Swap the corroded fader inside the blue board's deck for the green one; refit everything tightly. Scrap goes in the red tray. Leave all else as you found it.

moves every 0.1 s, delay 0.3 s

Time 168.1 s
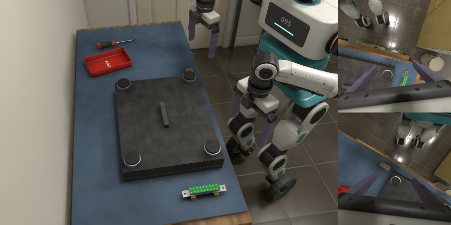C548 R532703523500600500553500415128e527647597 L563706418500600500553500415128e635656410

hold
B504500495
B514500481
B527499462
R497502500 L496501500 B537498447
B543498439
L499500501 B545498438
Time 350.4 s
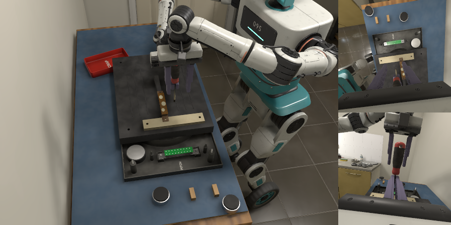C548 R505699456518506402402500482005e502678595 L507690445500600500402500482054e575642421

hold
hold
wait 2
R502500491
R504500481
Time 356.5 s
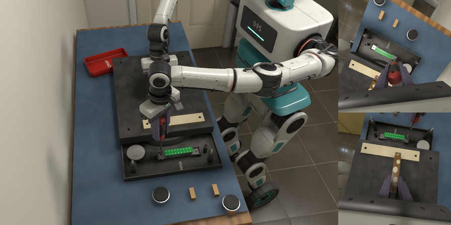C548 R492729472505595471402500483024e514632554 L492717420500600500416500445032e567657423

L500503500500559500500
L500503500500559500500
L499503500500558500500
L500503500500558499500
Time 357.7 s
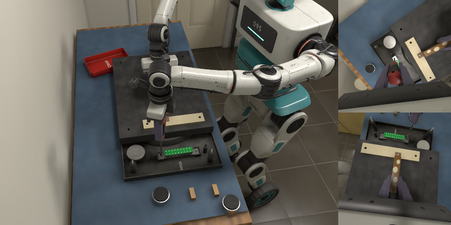C548 R492729472505595471402500483023e514632554 L492717420500600500545500590032e566659423

L500503500500559499500
L501503500500559500500
L501503499500559500500
L500503499500558500500
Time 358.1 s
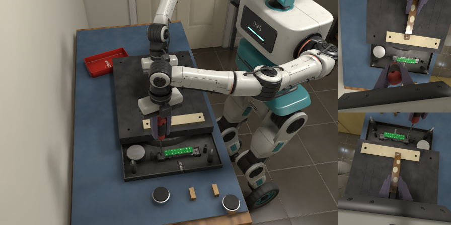C548 R492729472505595471402500483023e514632554 L492717421500600500597500524032e566660423

L500503499500558499500
L500503499500559499500
L500503500499555500500
L500503500500535500500
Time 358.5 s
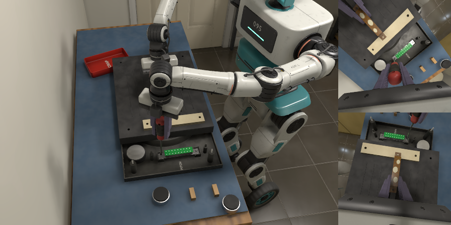C548 R492729472505596471402500483023e514632554 L492717420499600500581501441032e567660422

hold
hold
hold
R500490500e499499505 L500499500
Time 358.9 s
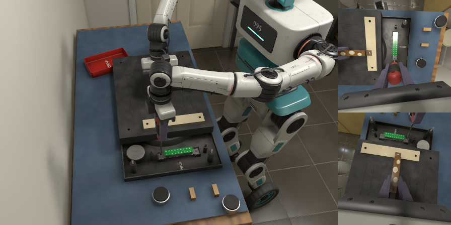C548 R492729472505596471402500483023e514632554 L492717420500600500531501405032e567661422

R499477500e499497510 L500496500500496500500
R497466503500502500500e499495516 L500495500500476500500
R494463509500504500500e497496520 L500496501500453500500
R484474522500508500500e492501530 L500499501500443500500
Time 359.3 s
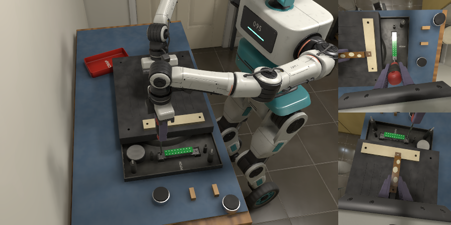C548 R492726472505596471402500483023e514632557 L492717420500600500531500405032e567660422

R474490536501513500500e488508539 L500500500500441500500
R469499544501516500500e489511541 L499500500500440500500
R469500545501516500500e492511539 L499499501500440500500
R469500544501516500500e496509535 L500499501500440500500
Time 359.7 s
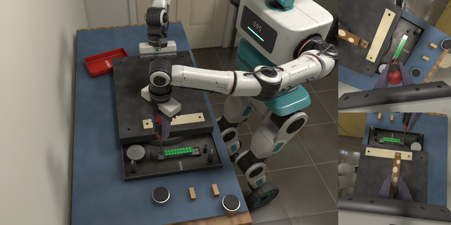C548 R487714479502596471400500492023e511632569 L492716420500600500584500445032e567660422

R469500544501516500500e497510533 L500500500500440500500e500496501
R469500544501516500500e499510531 L499500500500441500500
R469500544501517499500e499513529 L499499500500441500500
R469500544502517500500e501511526 L500500500500440500500
